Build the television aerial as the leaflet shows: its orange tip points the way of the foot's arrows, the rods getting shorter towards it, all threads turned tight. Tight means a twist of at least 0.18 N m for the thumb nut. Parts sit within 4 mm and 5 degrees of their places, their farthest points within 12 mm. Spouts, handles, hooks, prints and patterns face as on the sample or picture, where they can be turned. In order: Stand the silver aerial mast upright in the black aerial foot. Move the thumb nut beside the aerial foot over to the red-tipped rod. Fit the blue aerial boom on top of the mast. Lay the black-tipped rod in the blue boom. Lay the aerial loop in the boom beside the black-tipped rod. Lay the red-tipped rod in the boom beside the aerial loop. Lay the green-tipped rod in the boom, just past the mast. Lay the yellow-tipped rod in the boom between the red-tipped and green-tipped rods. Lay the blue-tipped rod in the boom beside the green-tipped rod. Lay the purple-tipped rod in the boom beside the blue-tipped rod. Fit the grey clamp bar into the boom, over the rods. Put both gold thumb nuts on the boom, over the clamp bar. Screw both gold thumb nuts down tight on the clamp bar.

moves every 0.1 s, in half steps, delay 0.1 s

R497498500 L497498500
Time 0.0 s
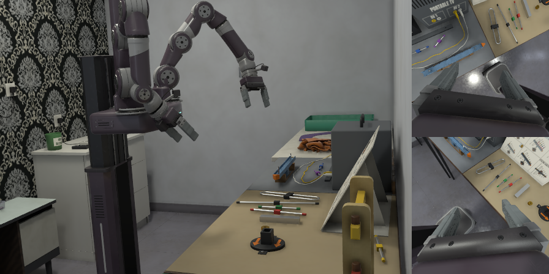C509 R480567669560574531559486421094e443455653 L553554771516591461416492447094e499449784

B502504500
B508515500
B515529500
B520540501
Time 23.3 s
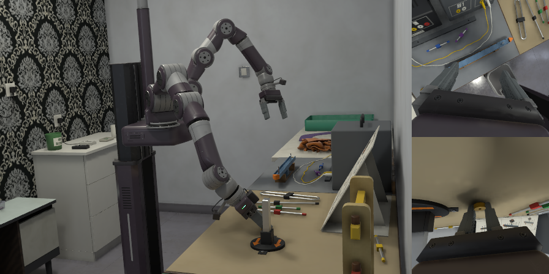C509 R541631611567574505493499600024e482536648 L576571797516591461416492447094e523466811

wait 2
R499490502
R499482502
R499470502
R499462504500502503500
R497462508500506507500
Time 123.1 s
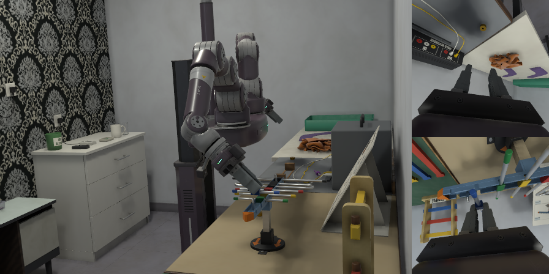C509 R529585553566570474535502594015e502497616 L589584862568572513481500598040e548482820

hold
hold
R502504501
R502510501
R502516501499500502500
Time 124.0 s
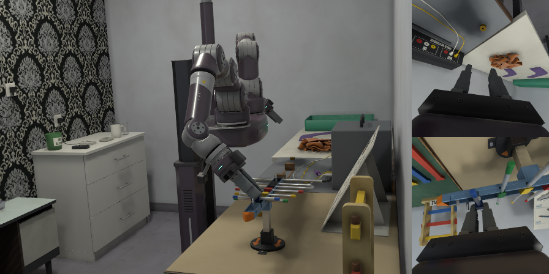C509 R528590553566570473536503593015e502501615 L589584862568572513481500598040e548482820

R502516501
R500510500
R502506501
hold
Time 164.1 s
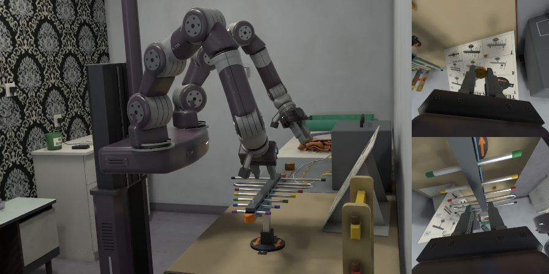C509 R538581583524574563407499537041e498477565 L588580688536576446583500556024e532477706

R542484576499528502500
R548492588497532500500
R552496593496536502500
R550498596496536502500
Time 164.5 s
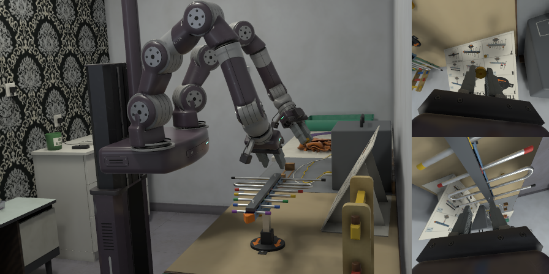C509 R548579602536576554418499557041e499472580 L588580688536576446583500556024e532477706

R550498596497536500500
R549500593497536500500
R547500589496538502500
R536504581498536506500
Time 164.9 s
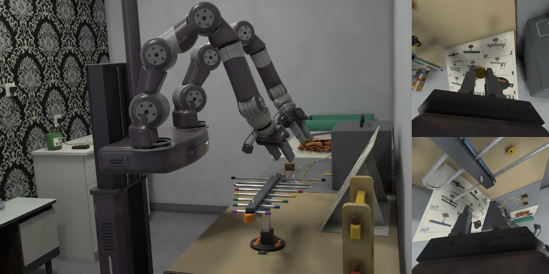C509 R559579622548578540436500577041e500472597 L588580688536576446583500556024e532477706

R521510571499534509500
R505518555500534514500
R490524542502532518500
R480528532502530521500
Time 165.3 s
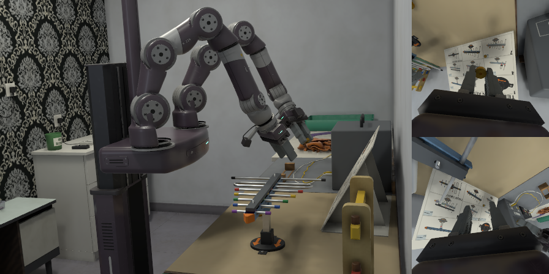C509 R560583635547584527458494591041e500475609 L588580688536576446583500556024e532477706

R473530528502530521500
R472530526502530521500
R472530526501530523500
R470532528503530524500
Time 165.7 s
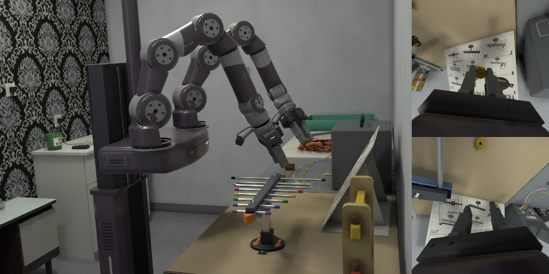C509 R555590641538591518482489598041e500478616 L588580688536576446583500556024e532477706

R470532528503530524500
R470532528502530521500
R470532528502530521500
R468534524501528523500
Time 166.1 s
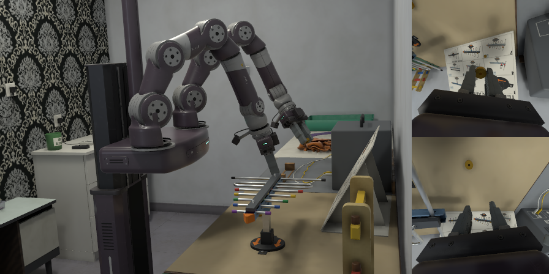C509 R549597647525596511507486599041e503482623 L588580688536576446583500556024e532477706

R466542520500526524500
R466554510496520524500
R464566502493514524500
R467570491492508521500
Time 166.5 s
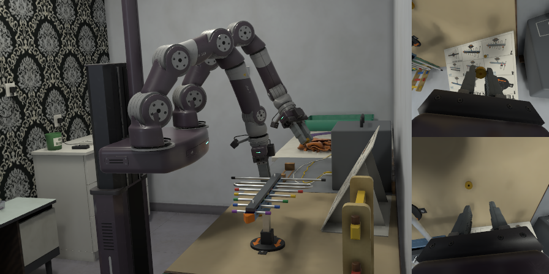C509 R542609650509600505525493597041e509491629 L588580688536576446583500556024e532477706

R470570487491502516500
R480556486494500508500
R488538489498500503500
R493522493
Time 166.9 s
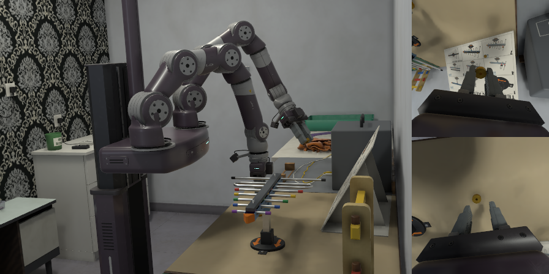C509 R538622648500600500526500596041e513501632 L588580688536576446583500556024e532477706

R497510498
R498502499500500500500
hold
hold
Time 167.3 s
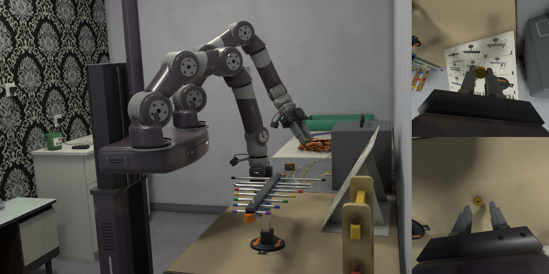C509 R538623647500600500526500597041e514502632 L588580688536576446583500556024e532477706

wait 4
R497506498
R495514497
R493524495500498500500
R493532495
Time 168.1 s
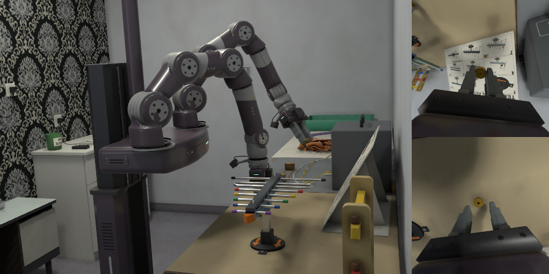C509 R537626647500600500526500597041e515505632 L588580688536576446583500556024e532477706

R493532495
R493528495
R495518497
R497510498
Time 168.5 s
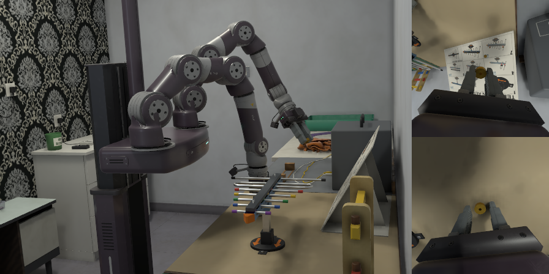C509 R536633646500600500525500597041e516510633 L588580688536576446583500556024e532477706

hold
hold
R498498499502500501460
hold
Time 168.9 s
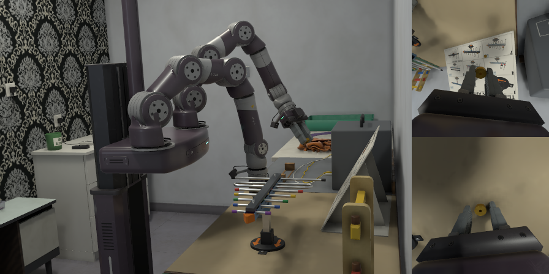C509 R536633646500600500525500597033e517510633 L588580688536576446583500556024e532477706

hold
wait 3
R497490498
R497480498
R498466499
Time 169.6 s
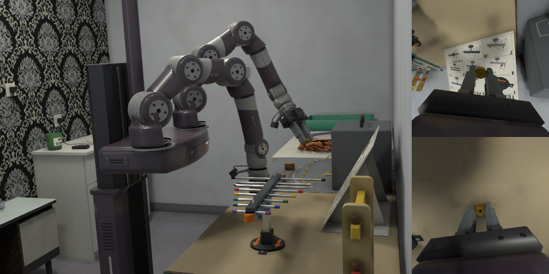C509 R536632646499600500525500597024e516508633 L588580688536576446583500556024e532477706

R498450499499500502500
R498432499499498504500
R498416499500496507500
R496402499500496510500
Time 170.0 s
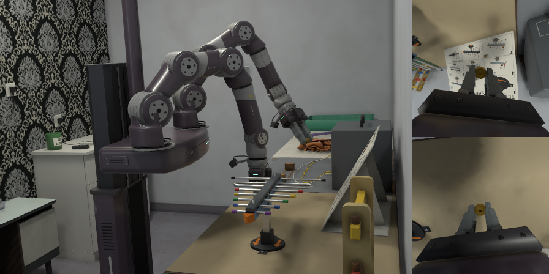C509 R536620646498600500524500597024e513497630 L588580688536576446583500556024e532477706

R494394498501494513500
R496392499501494513500 L495498494504498501500
R495392497499494512500 L492498487507496500500
R493404483499494512500 L486498475513494502500
